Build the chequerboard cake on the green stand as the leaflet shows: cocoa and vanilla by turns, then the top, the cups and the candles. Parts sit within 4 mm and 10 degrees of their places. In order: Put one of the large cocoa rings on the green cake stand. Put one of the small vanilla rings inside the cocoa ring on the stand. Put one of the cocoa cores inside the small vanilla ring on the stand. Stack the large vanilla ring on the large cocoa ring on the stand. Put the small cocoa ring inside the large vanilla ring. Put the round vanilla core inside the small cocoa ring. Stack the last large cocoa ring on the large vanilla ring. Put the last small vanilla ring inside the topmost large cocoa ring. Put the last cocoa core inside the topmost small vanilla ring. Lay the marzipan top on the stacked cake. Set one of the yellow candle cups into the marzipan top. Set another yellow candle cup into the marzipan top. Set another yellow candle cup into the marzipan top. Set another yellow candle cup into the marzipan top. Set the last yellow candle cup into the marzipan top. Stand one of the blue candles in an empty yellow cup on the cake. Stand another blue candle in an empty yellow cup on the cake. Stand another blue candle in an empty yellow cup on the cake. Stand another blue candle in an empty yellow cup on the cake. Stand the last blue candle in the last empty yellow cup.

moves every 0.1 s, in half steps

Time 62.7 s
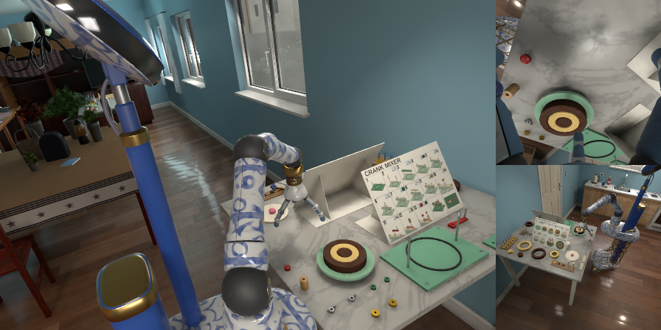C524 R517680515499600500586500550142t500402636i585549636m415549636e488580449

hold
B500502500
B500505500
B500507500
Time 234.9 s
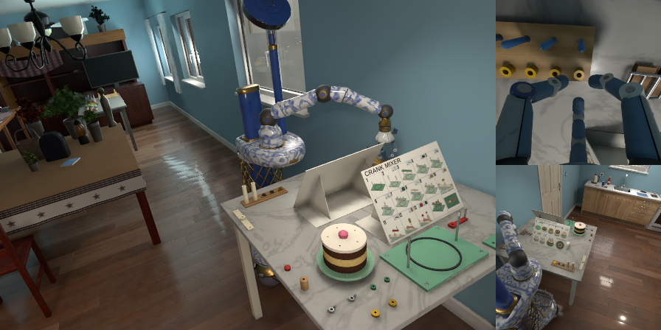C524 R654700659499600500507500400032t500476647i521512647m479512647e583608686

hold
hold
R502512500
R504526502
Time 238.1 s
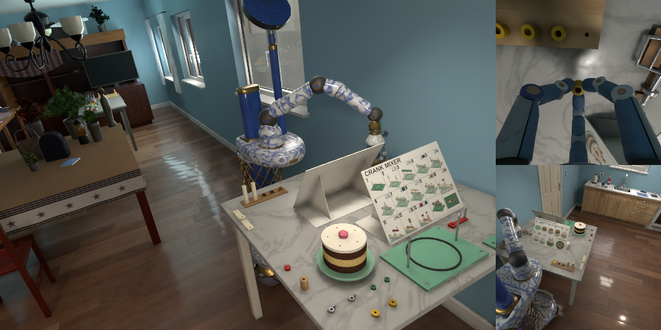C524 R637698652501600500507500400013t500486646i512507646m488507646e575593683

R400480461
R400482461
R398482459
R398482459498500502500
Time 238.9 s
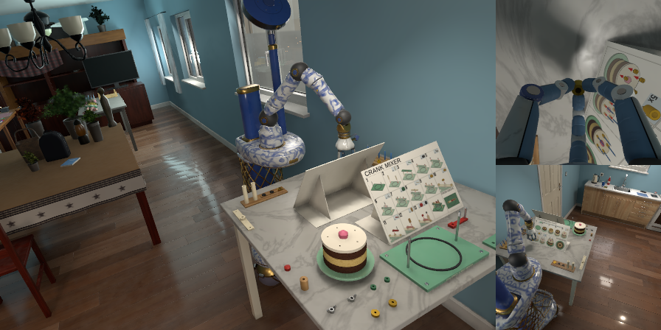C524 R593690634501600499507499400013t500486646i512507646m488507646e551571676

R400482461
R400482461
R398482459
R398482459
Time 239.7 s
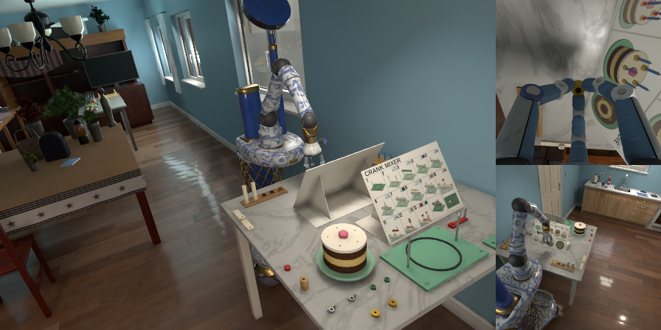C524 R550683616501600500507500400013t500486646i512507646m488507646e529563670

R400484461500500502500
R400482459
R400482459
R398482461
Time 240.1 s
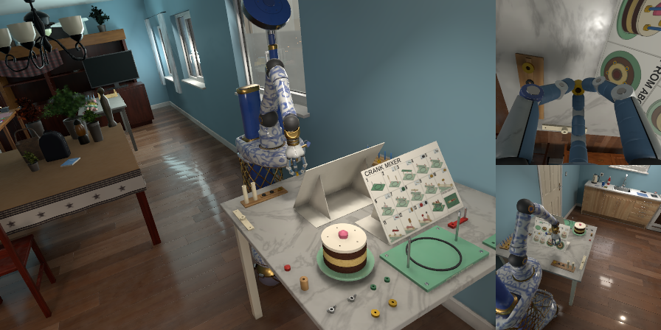C524 R528679607501600500507500400013t500486646i512507646m488507646e520562667

R400482461498500502500
R400482461
R400484461e475512477
R406484463
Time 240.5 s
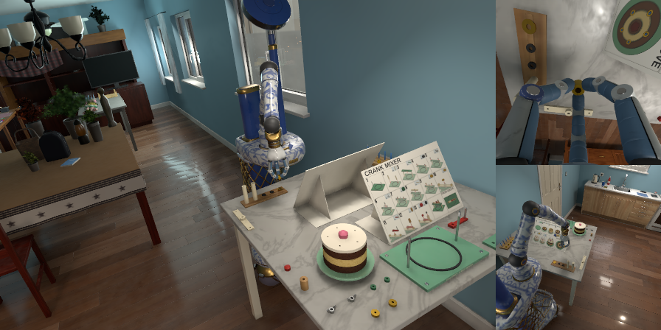C524 R506675598500600500507500400013t500486646i512507646m488507646e513564663

R416484468
R433488476
R453492482
R476496491
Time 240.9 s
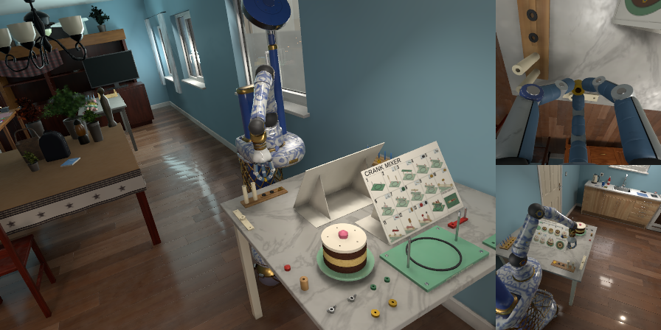C524 R491672592500600500507500400013t500486646i512507646m488507646e508566659

hold
hold
hold
hold
hold
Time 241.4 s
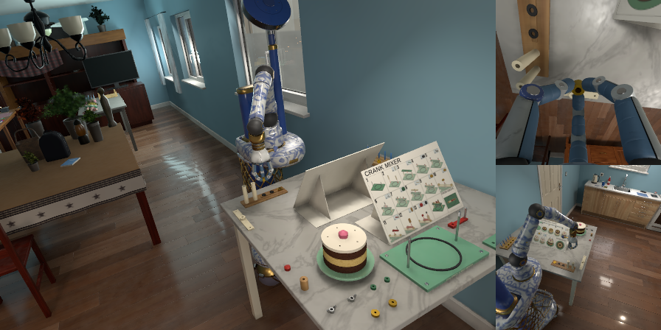C524 R490672592500600499507499400013t500486646i513507646m488507646e508566658

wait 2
B500499500
B499495500
R500500500 B499490500
B498484500
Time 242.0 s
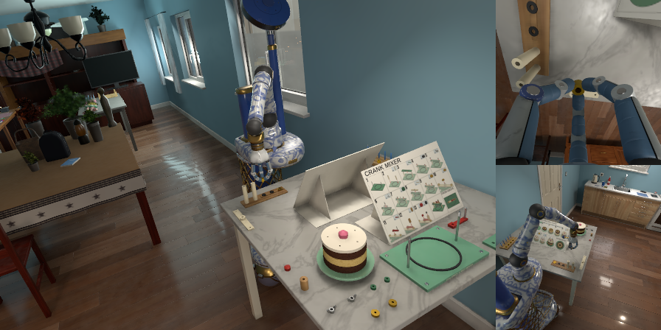C524 R488672591500600499507499400013t500486646i513507646m488507646e506566658

B498479500
B497473500
B497468500
B496464500
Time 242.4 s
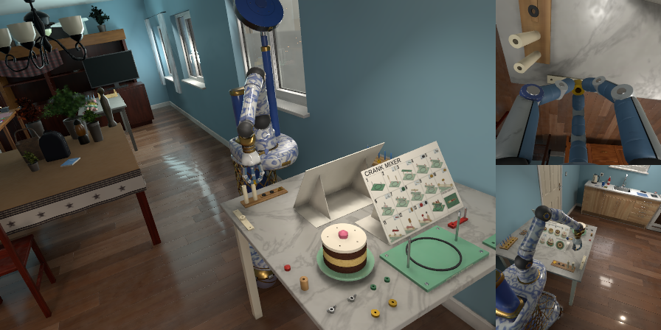C524 R477672587500600499507499400013t500486646i513507646m488507646e495566654

B495460499
B495456499
B495453500
B495451500
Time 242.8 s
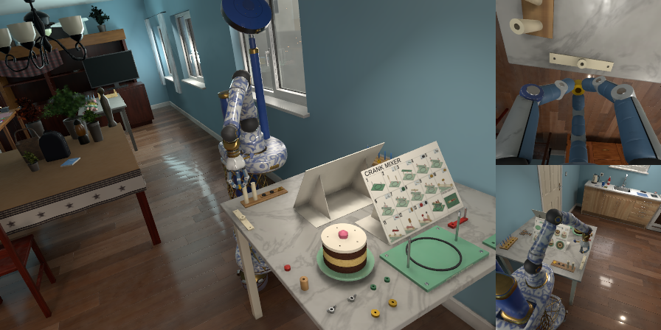C524 R459672581500600499507499400013t500486646i513507646m488507646e477566647

B494448500
B494447500
B494446500
B494446499
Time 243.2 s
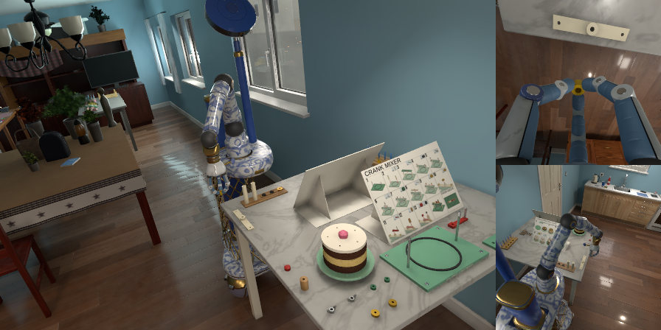C524 R437672573500600499507499400013t500486646i513507646m488507646e455566640

B494447499
B494447500
Ri491495495m507493496 B495448500
B495451500
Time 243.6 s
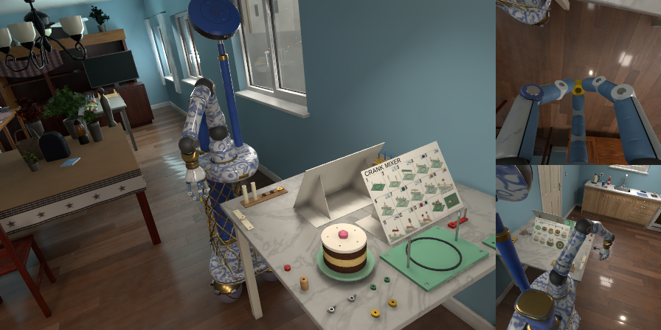C524 R415672565500600499507499400013t500486646i512507646m488507646e433566632

B495454500
B495457500
B496460499
Ri493493496m509495495 B496465499
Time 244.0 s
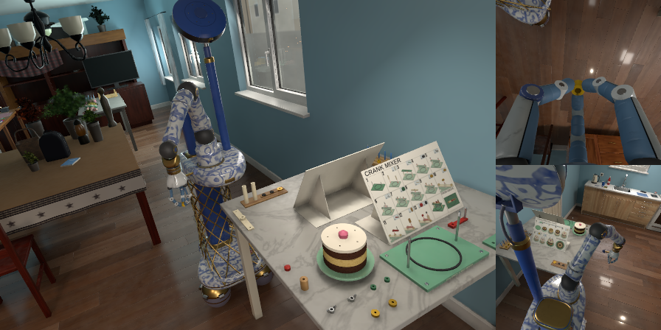C524 R397672558500600499506499400013t500486646i512507646m487506646e415566625

B496470500
B497475500
B498479500
B499485500
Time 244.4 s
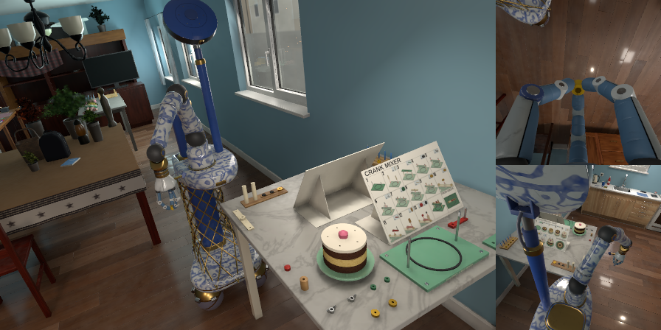C524 R386672554500600499506499400013t500486646i513507646m488507646e404566621

B499491500
hold
hold
hold
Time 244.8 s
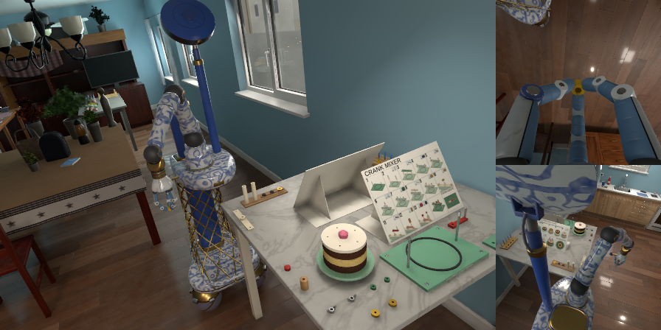C524 R384672554500600499506499400013t500486646i513507646m488507646e402566621

hold
hold
hold
B500499502
B501496506
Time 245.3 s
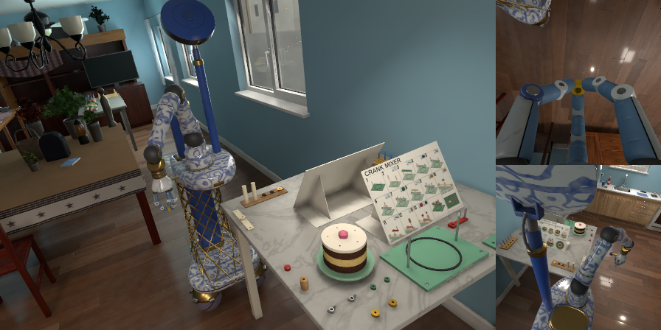C524 R385672554500600499507499400013t500486646i513507646m488507646e402566621

B503491512
B505486520
B506482527
B507478533
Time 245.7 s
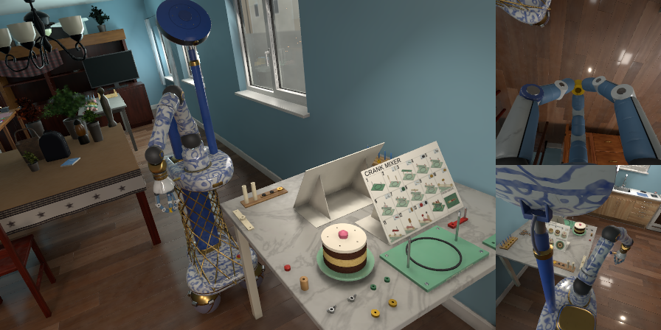C524 R388672549500600499512499401013t500486646i513507646m488507646e402566617

B509473539
B511469545
B513465552
B514462557
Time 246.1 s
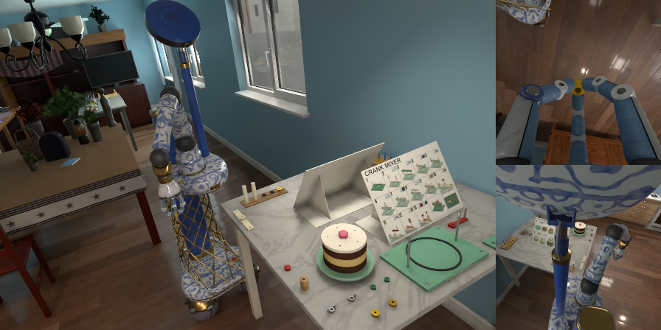C524 R396672539500600499526499403013t500486646i513507646m488507646e401566608

B515458562
B517455566
B518453570
B519451574
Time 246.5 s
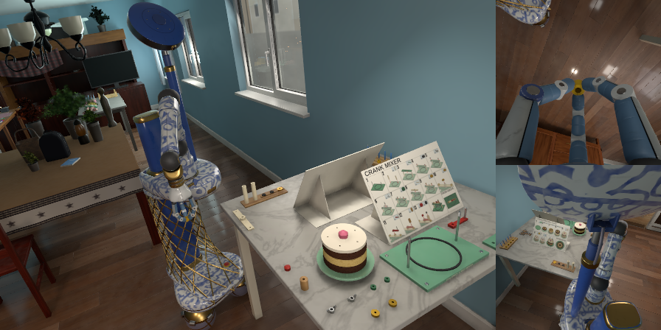C524 R411672527500600499544499410013t500486646i513507646m488507646e402566596

B520448577
B521446580
B521445582
B522444584
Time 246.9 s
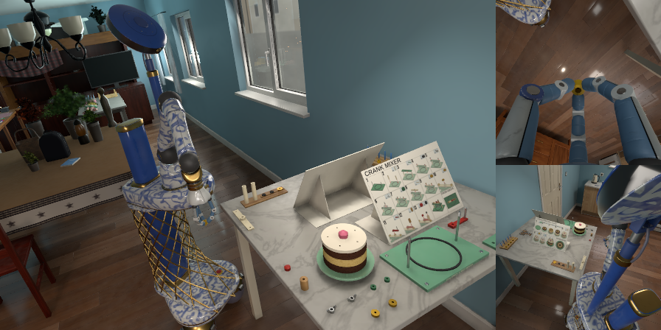C524 R432672517500600499565499424013t500486646i513507646m488507646e406566581

B522444583
B522444584
B522444583
B521445582
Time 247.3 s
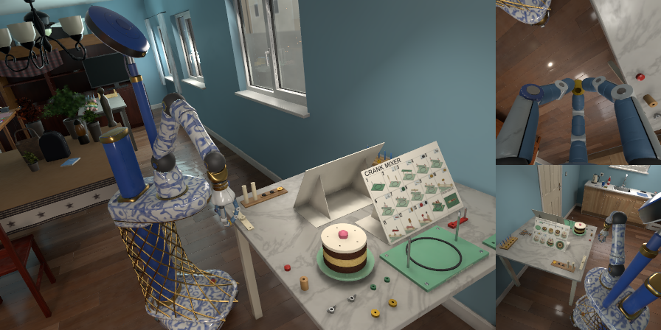C524 R455672511500600500582499442013t500486646i513507646m488507646e415566567

B521445582
B521446581
B520448577
B519450574
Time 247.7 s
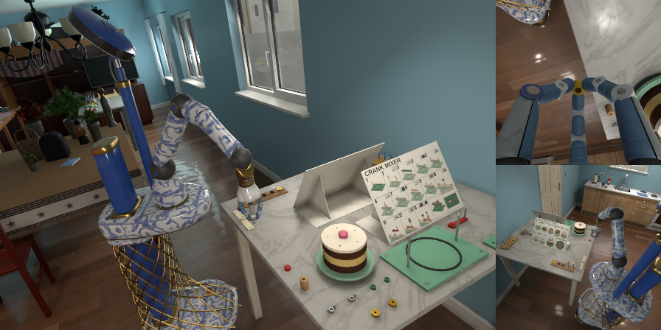C524 R479672512500600500593500464013t500486646i513507646m488507646e426566556

B518452571
Rt500509496i491494495m507495496 B517456566
B516458562
B514461558
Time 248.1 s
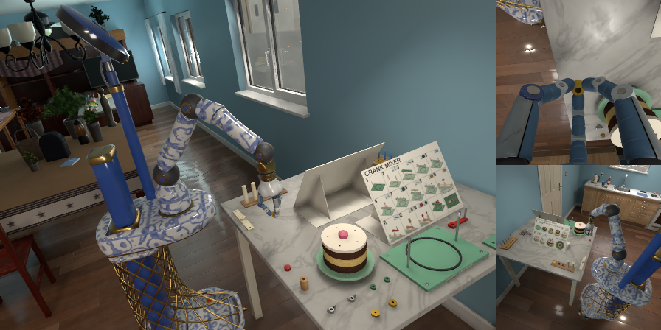C524 R498672517500600500599499484013t500486646i512507646m488507646e437566549

B512465552
B511468547
B510473540
B508477534
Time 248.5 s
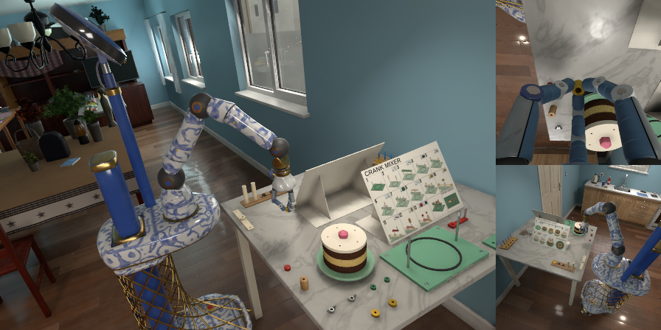C524 R511672523500600500600500498013t500486646i512507646m487507646e445566546

B506482527
B505486520
B503490514
hold
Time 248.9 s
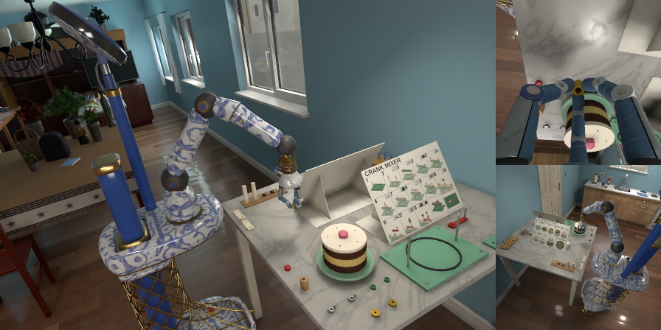C524 R516672526500600500600500505013t500486646i512507646m487507646e450566545

hold
hold
hold
hold
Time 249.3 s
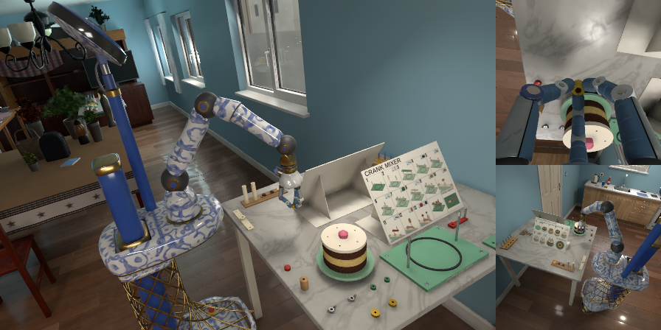C524 R516672526501600500600499505013t500486646i512507646m487507646e450566545

hold
hold
R502500498
R509500483
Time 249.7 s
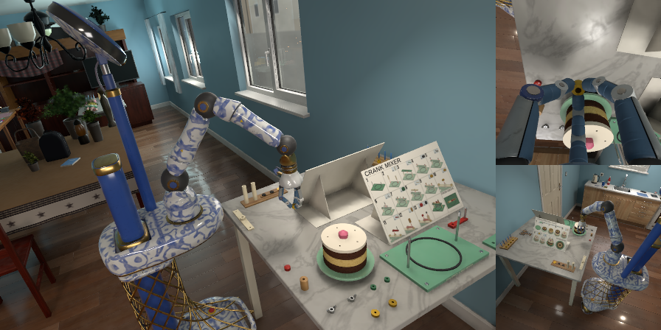C524 R516672526501600500600499505013t500486646i512507646m487507646e450566545

R518498465
R529498444
R538498430
R544500422
